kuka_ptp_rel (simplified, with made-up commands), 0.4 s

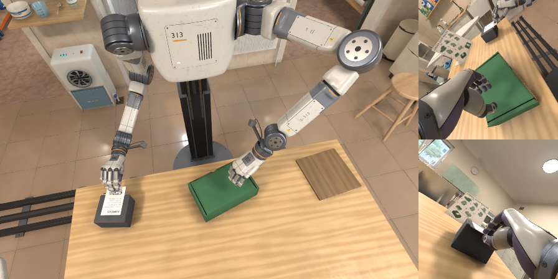R joints -35 -1 25 96 162 -32 -150, 356 -391 880, 81 -16 -57, 56 -11 82, 0, tips 15 40 124, 20 55 125, 4 56 126, -12 53 121, -27 52 109. L joints 98 35 -144 111 35 -6 44, 425 103 933, 0 0 -100, -28 96 0, 36, tips 15 -21 124, 21 -73 125, 4 -73 126, -13 -73 122, -28 -75 109. Torso joints 847. Base. Camera 804 -64 1762, -56 8 -82, 19 98 -4

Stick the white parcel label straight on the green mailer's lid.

R: PTP_REL {A1 -5.93, A2 -0.94, A3 1.13, A4 12.53, A5 -3.78, A6 6.03, A7 6.50}
R: GRIP(0.0)
L: PTP_REL {A1 0.03, A2 0.17, A3 0.04, A4 0.19, A5 -0.07, A6 -0.11, A7 -0.04}
L: GRIP(36.7)
